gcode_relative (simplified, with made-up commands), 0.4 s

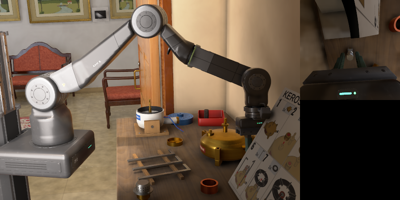R 757 -104 896, 4 -13 -99, -96 -28 0, 34. Base. Camera 665 -1117 1325, -21 95 -24, 98 20 -4

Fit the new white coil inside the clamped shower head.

G91 G1 X0.0 Y0.0 Z0.0 A0.0 B0.0 C0.0 S0.0
